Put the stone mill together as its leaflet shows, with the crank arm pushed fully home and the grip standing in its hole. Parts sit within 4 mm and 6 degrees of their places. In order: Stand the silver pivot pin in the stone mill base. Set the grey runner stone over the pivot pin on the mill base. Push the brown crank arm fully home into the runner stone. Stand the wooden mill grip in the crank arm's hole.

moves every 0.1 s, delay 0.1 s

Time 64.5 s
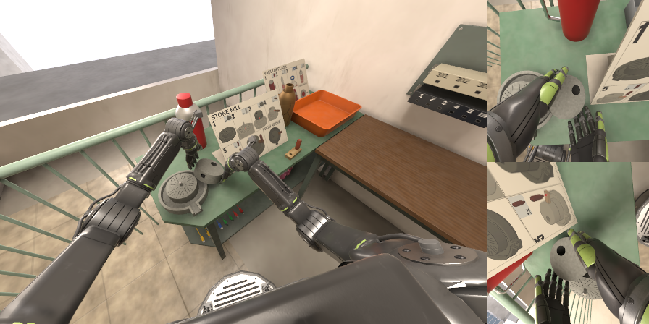C548 R466629369412519544525597509028t555604574i527643597m505651606r482645598l459625583e553617293 L464629369564576498569441458029t556396574i526356597m504347602r482355597l460377585e426590286 E485548

R489494503m499502496 L509502496m500499499
R488494502 L511502496m501500500
R488493502m498500499 L511503495i500501501
R488493502m498497503 L511503495r501503504
R487493502m498496503 L511503496m501505506
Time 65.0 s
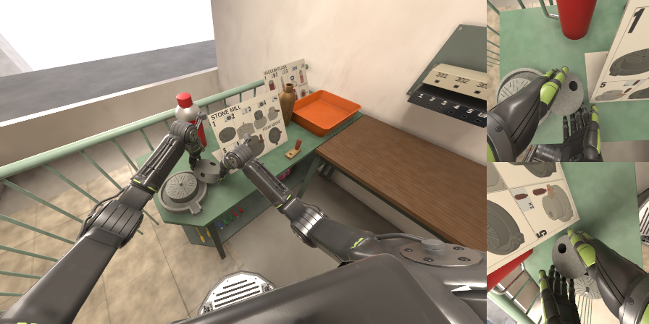C548 R463628370413522544528596507031t555604574i527644596m505656598r482648593l459625583e548616296 L467630368563578499570443458032t556396574i527356596m504341595r482351592l460377585e427592286 E485548

R487493502m498496503r501494507 L512502496i499501501r501507509
R486492502m498495504 L512502495m500506508
R486492502i500498503m498495504 L512502495i499501502m500508510r500509511
R487491501i500496504r500493508 L512503495m500510512r500509512
R489491501i500494507m498493507r500491511 Li498502503m500511513r500511513
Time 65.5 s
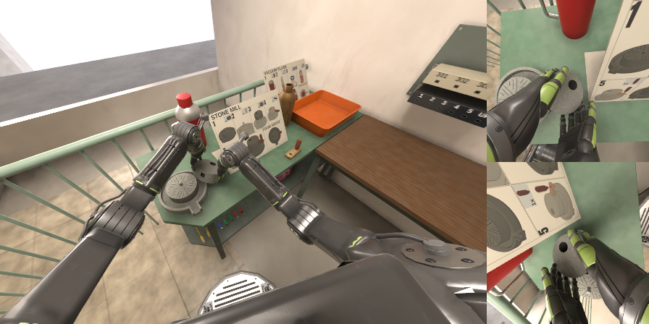C548 R461628371414524544530595506034t555604574i527647592m505659594r482651589l459625583e546615297 L468631368561579500571444458033t556396574i528356596m504340593r482349589l460377585e428592286 E485548

R489491501i499493508m498490511r500489513 Lm500511514r500510512
Ri499495506m498492510r500488515 Lm500512514r501512514
Ri499494507m498491511r501487516 Lm500512515r501514516
Ri499494507m497491511r501487516 L512502495i498502502m501513515r501515517
R489489501i499494508m497490512r501486517 L512501495m501514516r501516517
R489487501i499493509m497490513r501485518 L512500495m501514516r501514516
